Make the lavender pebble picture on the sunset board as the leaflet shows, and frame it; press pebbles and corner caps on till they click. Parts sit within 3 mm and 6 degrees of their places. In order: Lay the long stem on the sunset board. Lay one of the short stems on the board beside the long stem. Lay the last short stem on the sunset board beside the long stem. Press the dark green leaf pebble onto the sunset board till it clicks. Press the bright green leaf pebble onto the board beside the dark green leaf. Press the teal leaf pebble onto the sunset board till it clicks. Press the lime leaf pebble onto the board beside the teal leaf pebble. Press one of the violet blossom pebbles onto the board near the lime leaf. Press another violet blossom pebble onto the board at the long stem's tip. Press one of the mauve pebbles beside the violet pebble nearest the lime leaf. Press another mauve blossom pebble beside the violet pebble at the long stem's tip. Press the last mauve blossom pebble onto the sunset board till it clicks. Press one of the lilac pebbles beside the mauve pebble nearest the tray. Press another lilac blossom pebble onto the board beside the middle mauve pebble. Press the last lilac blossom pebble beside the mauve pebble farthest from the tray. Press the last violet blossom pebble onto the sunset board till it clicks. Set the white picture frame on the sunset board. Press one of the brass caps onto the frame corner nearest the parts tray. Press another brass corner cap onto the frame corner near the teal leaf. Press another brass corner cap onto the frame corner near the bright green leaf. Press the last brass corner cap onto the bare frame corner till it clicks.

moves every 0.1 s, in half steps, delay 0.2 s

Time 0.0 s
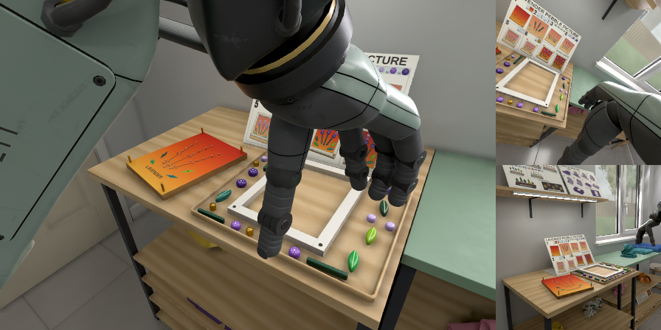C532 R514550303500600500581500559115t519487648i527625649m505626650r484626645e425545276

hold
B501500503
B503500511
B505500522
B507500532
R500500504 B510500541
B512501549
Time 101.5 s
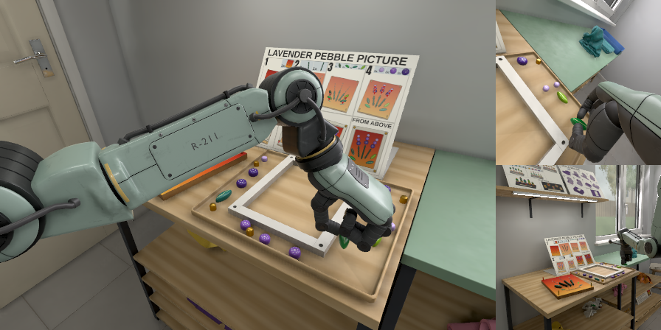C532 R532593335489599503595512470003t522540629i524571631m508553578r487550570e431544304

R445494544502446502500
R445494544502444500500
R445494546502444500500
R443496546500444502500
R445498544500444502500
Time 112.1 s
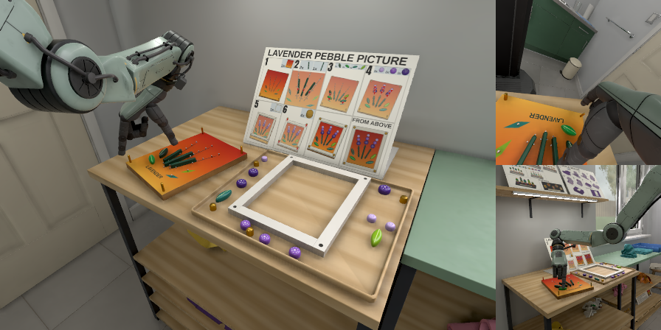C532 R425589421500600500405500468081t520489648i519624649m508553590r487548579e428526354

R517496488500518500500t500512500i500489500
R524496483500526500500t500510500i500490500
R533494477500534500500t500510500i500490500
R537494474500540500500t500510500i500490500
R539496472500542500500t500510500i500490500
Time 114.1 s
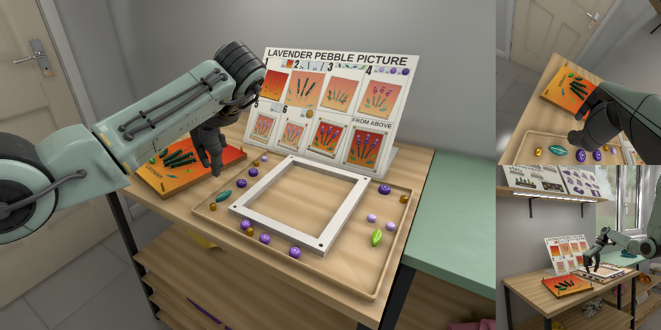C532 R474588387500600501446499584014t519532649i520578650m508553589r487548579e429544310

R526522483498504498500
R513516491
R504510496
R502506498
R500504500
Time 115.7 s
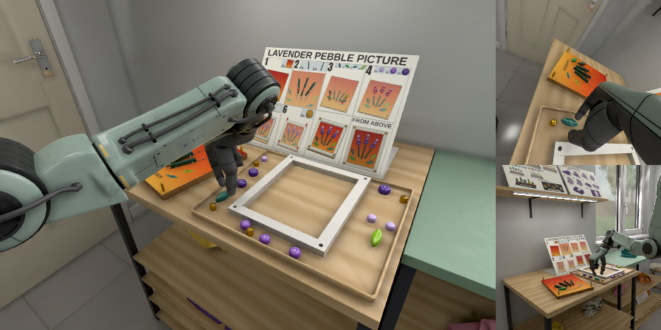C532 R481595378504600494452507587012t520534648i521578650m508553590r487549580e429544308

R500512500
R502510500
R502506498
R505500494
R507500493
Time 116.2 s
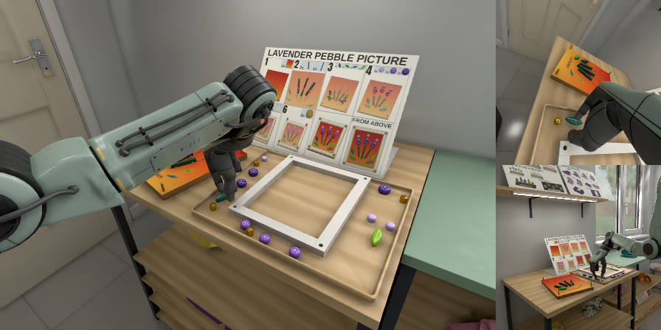C532 R480598378505600493452509587013t520534648i521578650m508553590r487549580e428544307

R507502495
R507502495
R505500494
R502494496i499499500
R502488498502500502500
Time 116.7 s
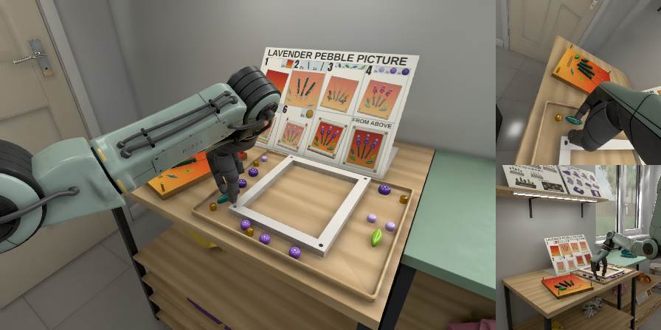C532 R482598376505600493452509587013t520534648i521579650m508553590r487549580e428544307

R504488504506496503500
R503490508508490503500
R503494510506486505500
R503496512506486505500
R503496512506486505500
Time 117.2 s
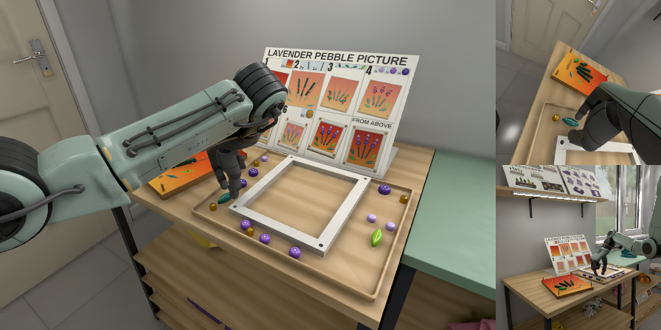C532 R482595377503600497447504585012t520534648i520578650m508553590r487549580e430544308

R503496510504486504500
R503496510502488502500
R501498510500490500500
R501500508500492500500
hold
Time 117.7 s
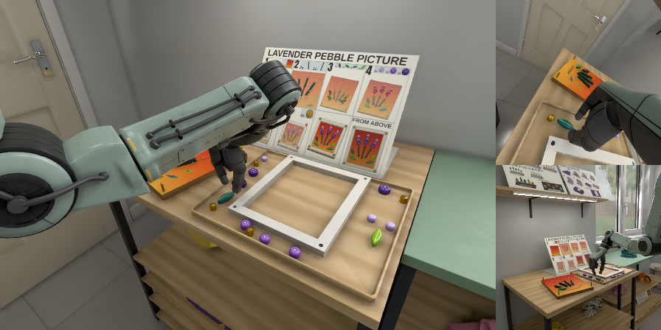C532 R483594381500600500436500577012t520534648i520578650m508553590r487549580e436542312

R500500500500498500500
R500500500
hold
hold
hold
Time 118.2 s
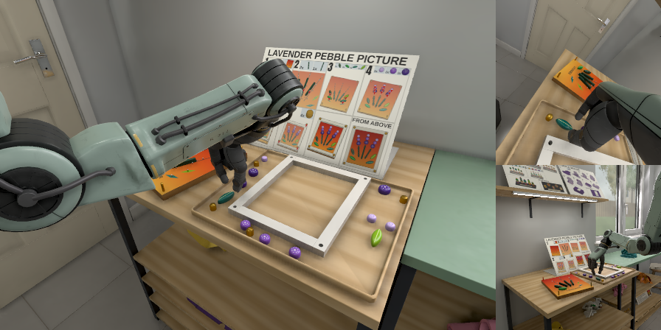C532 R483594381500600500434500575012t520534648i520578650m508553590r487549580e437542313

R490502495500504500500
R483506490500508500500
R485510492500506500500
R490514495500504500500
R496522498
R500526500
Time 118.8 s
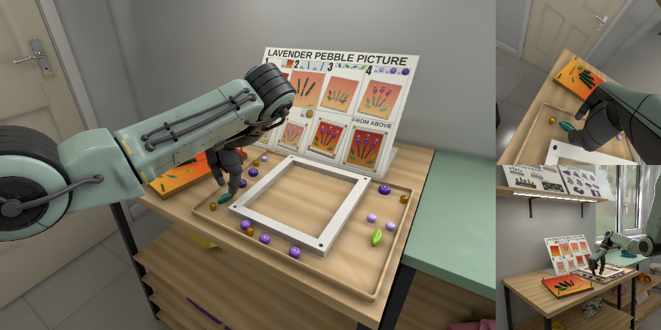C532 R481595380500600500437500578012t520534648i520578650m508553590r487549580e433543311

R500522500
R500516500
R500508500
R500504500
hold
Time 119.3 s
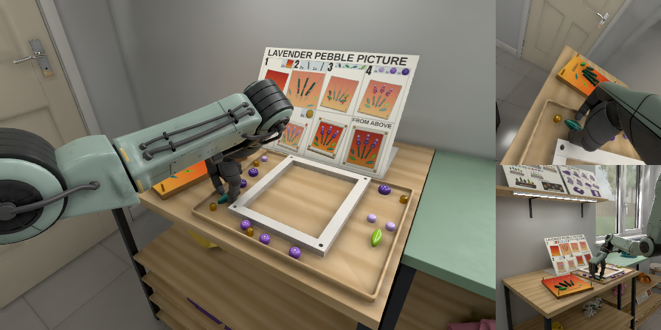C532 R480601380500600500438499579012t520534648i520578650m508553590r487549580e433543310

hold
Rt500503500i501496500
Rt500504500i501495500
Rt500504500i501495500
Rt500504500i501493499
Rt500504500i501493499
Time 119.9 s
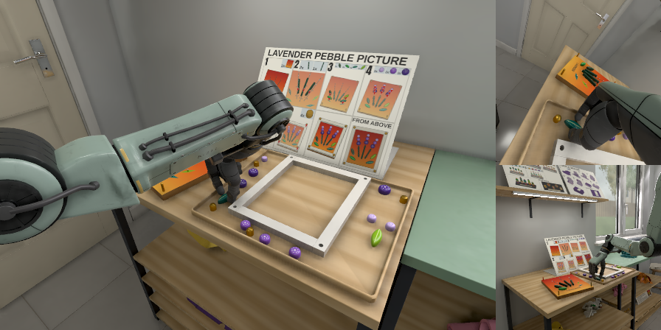C532 R480601380500600501438499579008t520537649i521576651m508553590r487549580e433543310

R500504498t499504500i500494500
Rt500500499i500498499
Ri500498499m500500498r500500498
hold
R500500498t500502500i500497499m500500497r500500498
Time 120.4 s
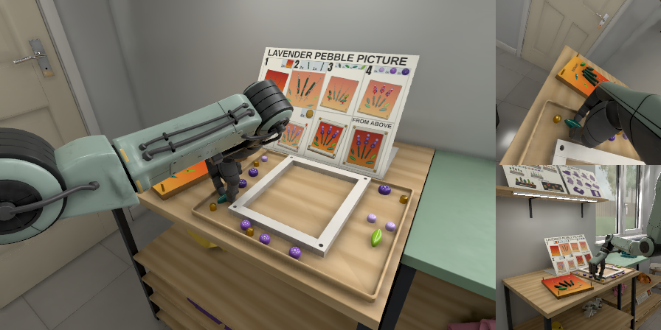C532 R480601380500600501438499579005t520539648i521573650m508553589r487549579e433543310

R500494498r500500498
R500484500
R500476502i500499500
R498468502500502500500i500499500
R489462505500510500500
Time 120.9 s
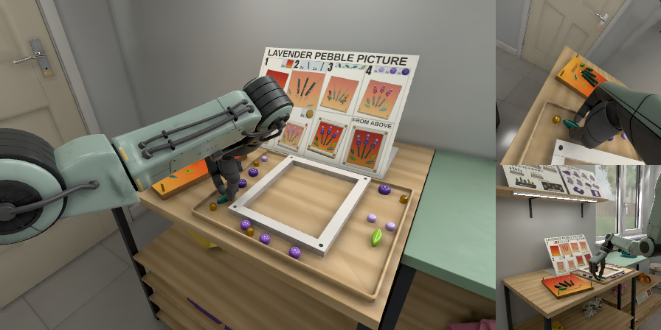C532 R480599380500600501438499579002t520540648i521570649m508553586r487549577e432543310

R479458512500520500500i500500501m500500503r500500503
R468464519500530500500t499503501i500497501
R459474526500538500500t500503500i501496500
R453484527500544500500t500504500i501493500r500500501
R451492529500546500500t500505500i501494500
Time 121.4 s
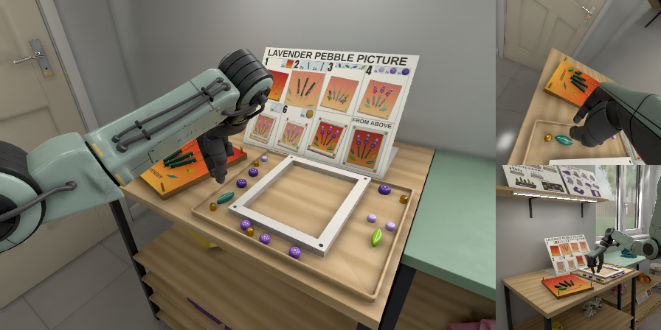C532 R475589383500600500454500589000t519542649i521569651m508553589r487548579e427544307

R470498517502530500500
R491500505t500504500
Rt500502499i500497499
R502500500500500500500t500502499m500500499r500500498
Rm500500498
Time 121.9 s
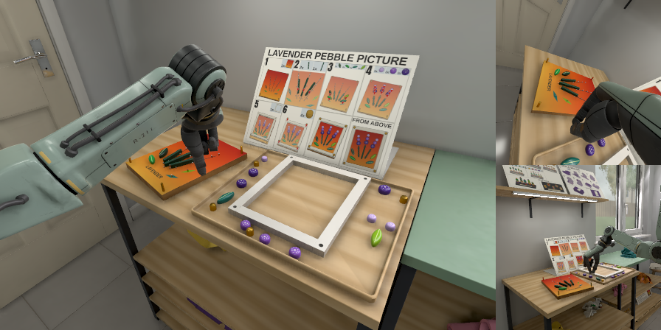C532 R467587388500600500479500598000t519547649i522563651m508553589r487548580e417546301

Rm500500497r500500498
hold
Rr500500499
hold
R504500498500498500500t500501500i500499500
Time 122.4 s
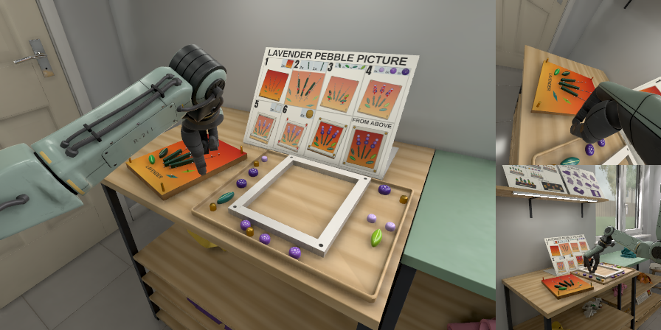C532 R467587388500600500479500598000t519547649i522562650m508553586r487548577e417546301

R509498495500492500500t500495500i499506501m500500502r500500501
R519498492500484500500t500489500i498517501m500500503r500500503
R530500487500478500500t500489500i498517501m500500503
R540504484500472502500i499509499
R544510483498466502500
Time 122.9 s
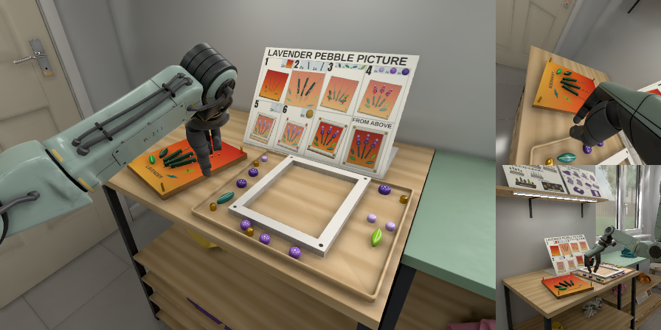C532 R471587386501600501468500595008t519537649i521576651m508553589r487548579e421546304

R544514483498466500500
R540520484500472500500t500499500
R530524487500480500500
R517522492498486500500
R508516497
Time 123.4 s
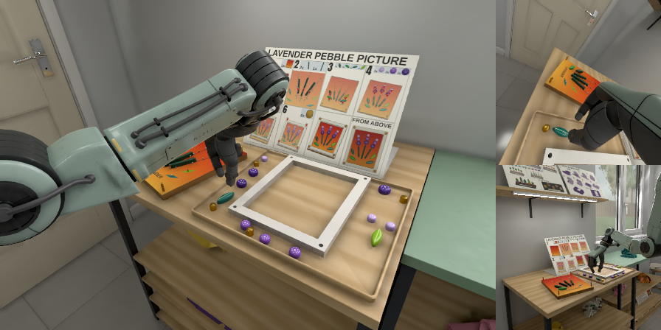C532 R482592381499600501443499582012t519534649i521578650m508553590r487548580e433543310

R502510498
hold
R498502500
R500502500
hold
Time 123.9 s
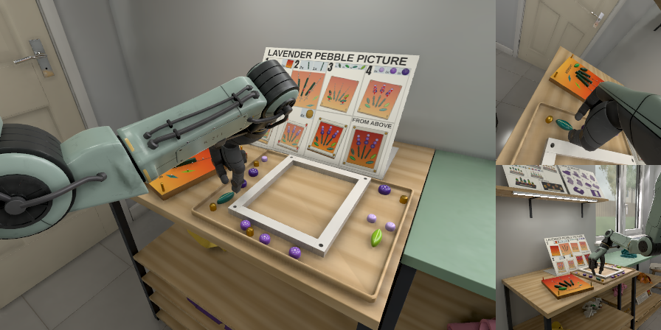C532 R483594381500600500441500581012t519534649i521578650m508553590r487548580e434542311

hold
R498500500
R490502497
R485506492
R487510493
R490514495
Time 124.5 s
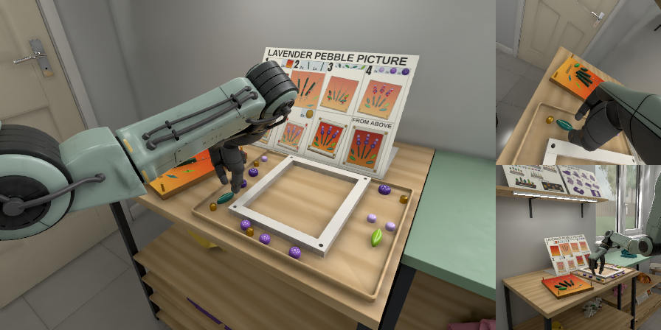C532 R482595380500600500441500581012t519534649i521578650m508553590r487548580e433543310

R496520498
R498524500
R500520500
R500514500
R500506500502500498500
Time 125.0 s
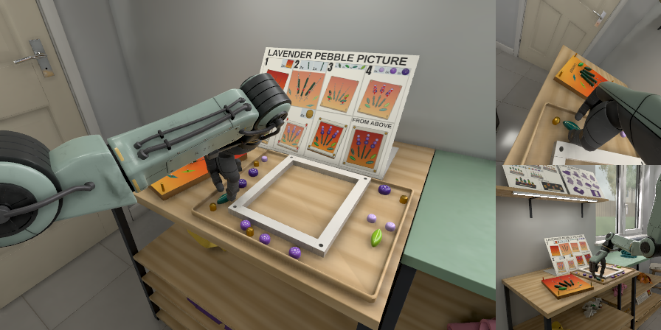C532 R480600379500600500441500581012t519534649i521578650m508553590r487548580e431543309

hold
hold
Rt500504500i500496500
Rt500505500i500495500
Rt500505500i501494500
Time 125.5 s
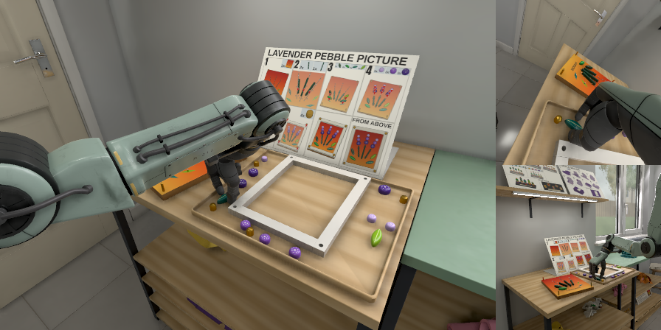C532 R480601379500600501441500581012t519534649i521577650m508553590r487548580e431543309

Rt500505500i501494500
Rt500505500i501494500
Rt500501499i500497499m500500499r500500499
R500502500500504500500t500501499m500500498r500500498
R500502500500510500500m500500497
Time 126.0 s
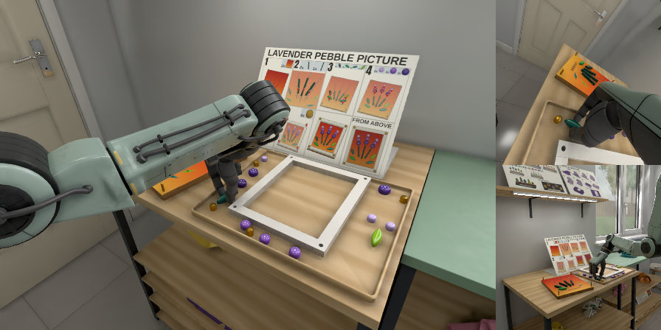C532 R480601379500600501441500581004t519540649i521572651m508553590r487548580e431543309

R500500500500518500500i500499499r500500498
R500500498500528500500
R500500498500534500500
R500500500500536500500
R500500500500536500500
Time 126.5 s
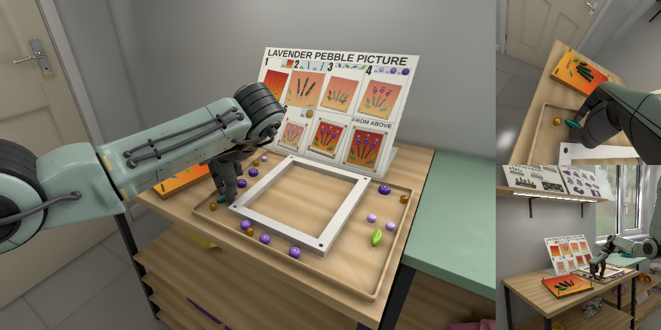C532 R480601379500600501456500590005t519539649i521572650m508553587r487549577e426545305

R500500500500536500500
R500500500500536498500
R500500500500536498500
R500500498500536498500
R498500498500534500500
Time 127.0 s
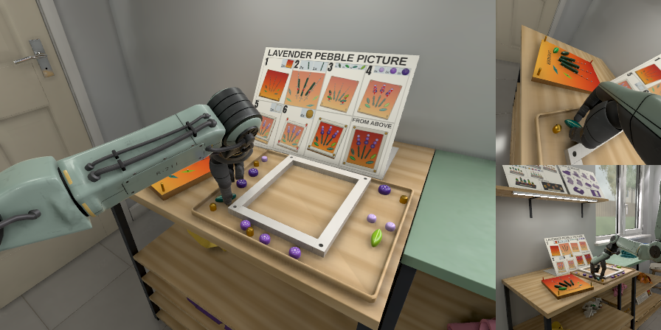C532 R480601379500600500490500600005t519539649i521572650m508553587r487549577e417546300

R498500500502530500500
R500500500502524498500
R500500500500516500500
R500500500
hold
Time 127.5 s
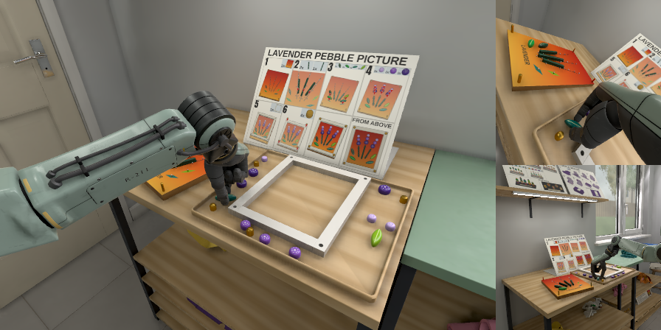C532 R480601379500600501517499599005t519539649i521572650m508553587r487549577e412546296

hold
hold
Rt501501500i500499500
Rt500499500i500499500
Ri500501500
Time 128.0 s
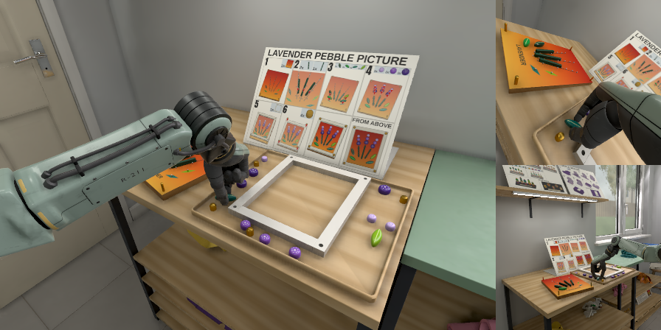C532 R480601379500600500520500598005t519539649i521572650m508553587r487549577e411546295

Rt500499500
Rt500499500i500502500
Rt500498500
Rt500496500i499504500
Rt500497500
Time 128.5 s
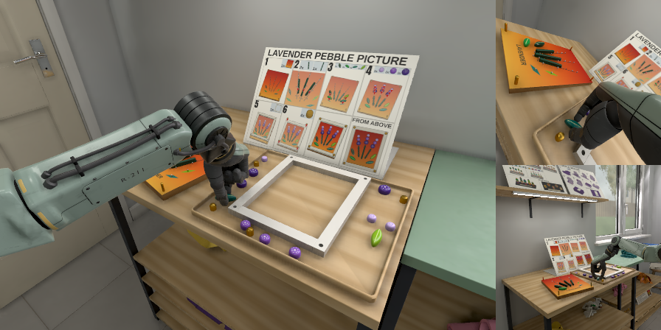C532 R480601379500600500520500598007t519537649i521573650m508553587r487549577e411546295

hold
Ri500502500m500500501r500500501
R500498500i500501500
R500496500i500501500m500500501r500500501
R500490500m500500502r500500502
R500486500
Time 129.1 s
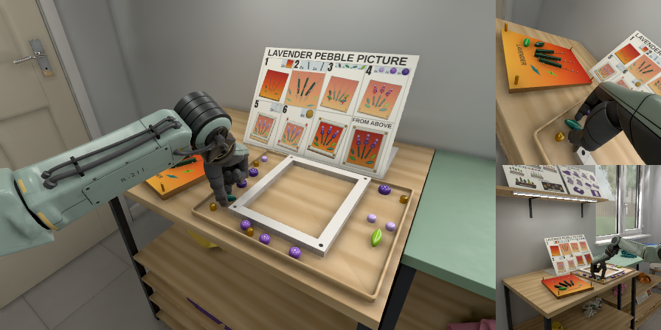C532 R480601379500600500520500598012t519534649i521577650m508553587r487548578e411546295

R500484500
R500482500
R500482500
R500484500
R500488500
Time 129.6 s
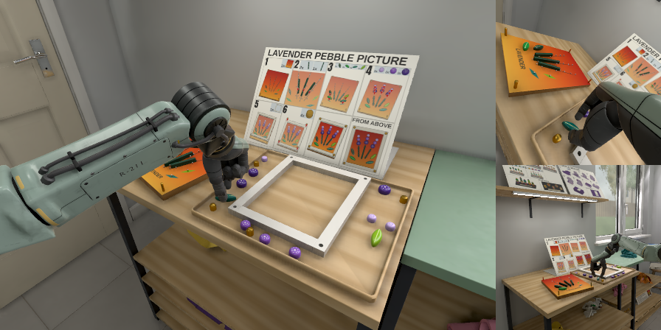C532 R480597379500600500520500598012t519534649i521578650m508553589r487548579e411546296

R500494500
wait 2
Ri500501500
Rt500495501i499507501
Rt500481503i498522503
Rt500467501i499532501
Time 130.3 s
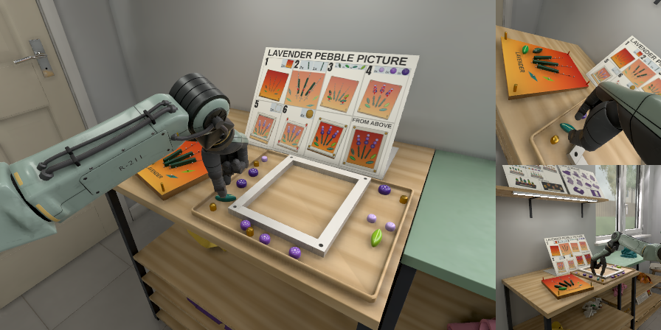C532 R480595379500600500520500598013t519534649i521579650m508553589r487548579e411546296

Rt501463498i500532498
Rt501472496i501525496
hold
hold
hold
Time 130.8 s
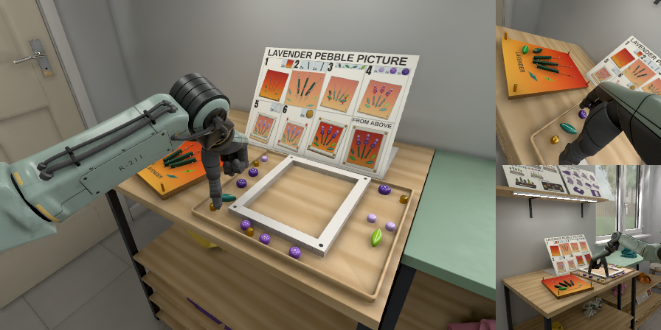C532 R480595379500600500520500598074t520493649i520620650m508553589r487548579e411546296

hold
Rt500507501i500497501
R502500500t500510501i500494501
R502500498t499512501i499491501
R502500498t499511500i499490500
R502500498500498500500t500511500i500490499
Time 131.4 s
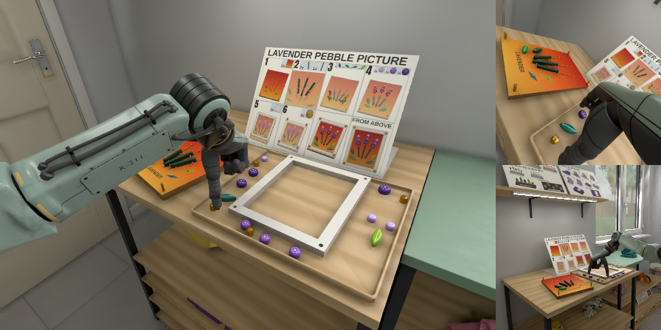C532 R480595379500600500520500598070t520496649i520617650m508553589r487548579e412546296

Rt500510499i500491499
R502502500t500509495i500491496
Rt501510488i500491491
Rt502510483i501490486
R502500498500498498500t501506488i502491485
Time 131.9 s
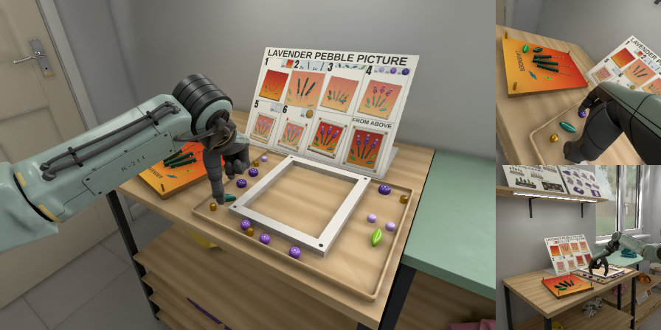C532 R481595379500600500519500598044t520513646i520600647m508553589r487548579e412546296

Rt501506492i502491490
Rt501507497i502491496
R502502498t501510498i501490499
Ri501495500
Rt500505499i501495500
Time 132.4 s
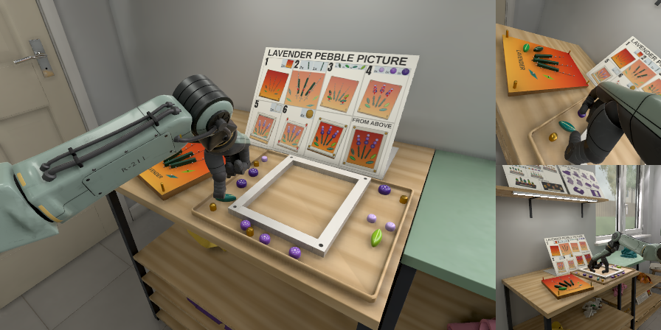C532 R481595378501600500518500598021t522528629i523582631m508553589r487548579e412546296

R502500500500498500500t500504499i500496500
R502502500t500499500i500499500
Rt500499499i500497499m500499498r500500498
R500502498t500499500i500499500m500499500r500500501
R500502498t500504500r500500501
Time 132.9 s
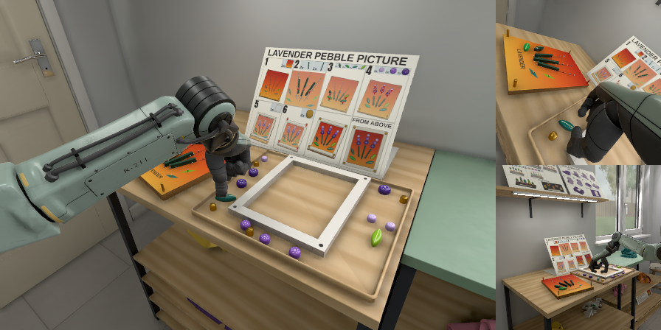C532 R482596378501600500517499599013t522533629i523577630m508553589r487548579e412546296

hold
R502502500t500501500i500498500
Rt500501499i500496499m500500497r500500497
R500502500t500501500i500501500m500501501r500499500
R500502498500498500500i500502500r500500501
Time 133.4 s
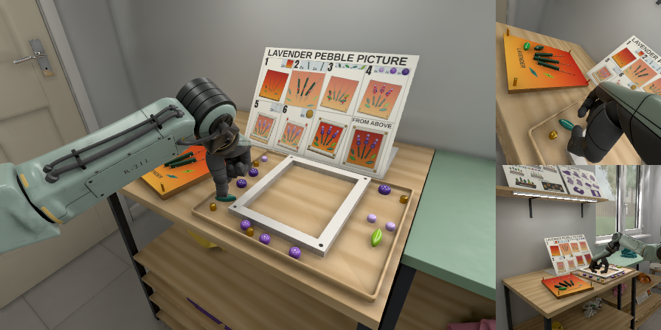C532 R482596378501600500517499599009t522535628i524574630m508552588r487549579e412546296

R500502498
R500502500
hold
hold
hold
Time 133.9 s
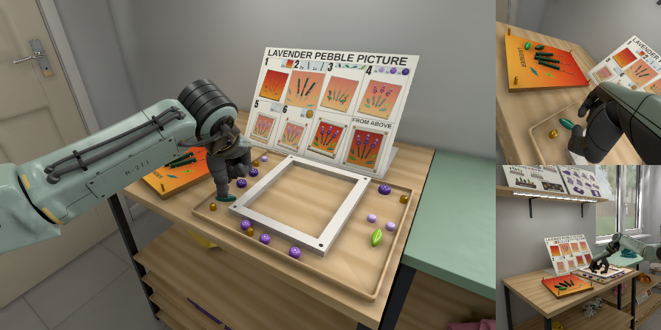C532 R482597378501600500516499599009t522537628i524576630m508553590r487548580e412546296

R492504503
R485508508498502502500
R487520507
R491532505
R496532502
R498526500
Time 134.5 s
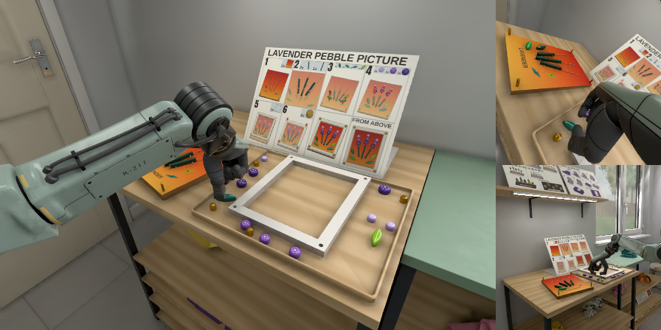C532 R479600379500600499517501599009t522537628i524576630m508553590r487548580e412546296

R500518500
R500510500
R500504500
hold
hold
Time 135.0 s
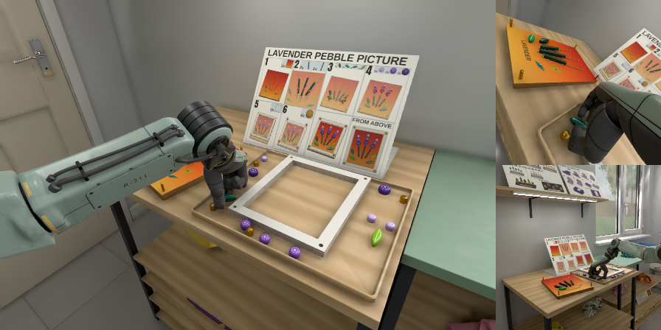C532 R479606379500600499517501599009t522537628i524576630m508553590r487548580e411546296

hold
Rt500503500i500497500
Rt500504500i500495500
Rt500504500
Ri501495500
Rt500497500i500499500
Rt500499499i500498499m500500499r500500499
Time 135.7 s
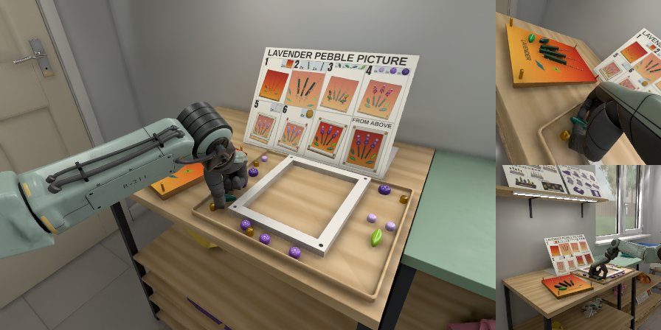C532 R479606379500600499517501599004t522540629i524572631m508553590r487548580e411546296

Rt500501498i500497498m500499496r500500496
Rt501504499i501496499
R500498500m500500496r500500496
R500494500m500500496r500500497
R500490500t500504499i500496498m500500496r500500497
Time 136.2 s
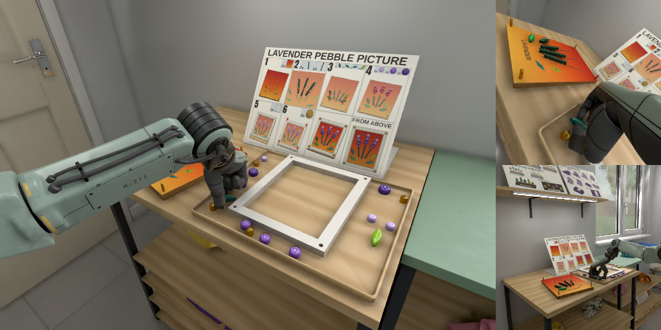C532 R479606379500600499517501599004t522539628i524571631m508552586r487548576e411546296

R500484500m500500496r500500497
R498476502m500500496r500501497
R498470502
R489462507500502500500m500501498r500501498
R476456514500506500500
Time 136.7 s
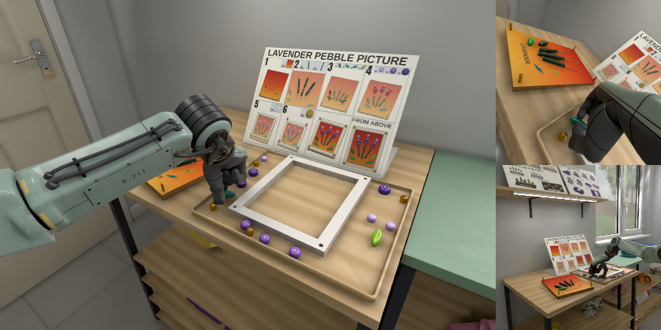C532 R479601379500600500517500599004t522539629i524570631m508552580r487549571e411546296

R461460526500510500500m500501499r500501498
R442472538500516500500
R431484545500520500500
R429492547502520500500
R427500546502518502500
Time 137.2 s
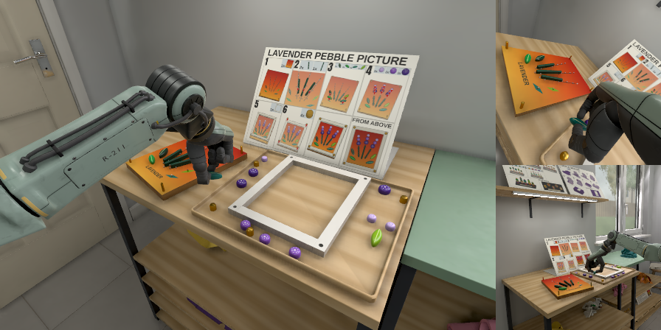C532 R470592385500600499525501597004t522539629i524570631m508554578r487550569e409546293

R427504546502518502500
R433508541502518500500
R446514534500516500500
R461516526500510502500
R474512517502506502500
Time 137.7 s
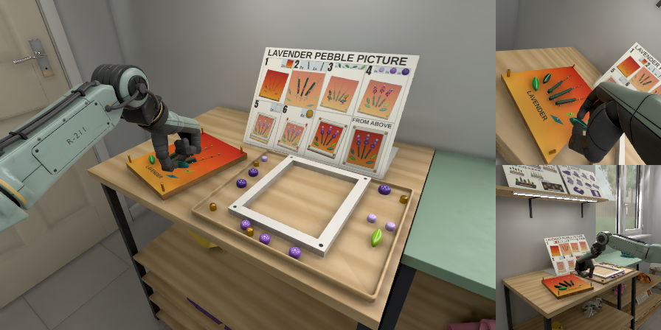C532 R450592398500600500543500590004t522539629i524570631m508554578r487551569e409546290

R485510508502504500500
R494508503
R498504502
hold
R500502500
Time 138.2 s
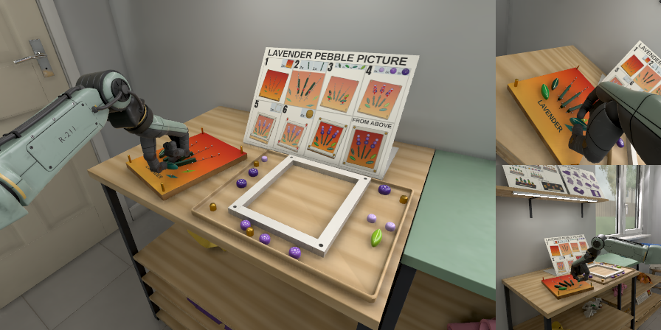C532 R444596402500600500549500587004t522539629i524570631m508554578r487551569e410546291

hold
hold
hold
R500504500
R500512498
R500518498
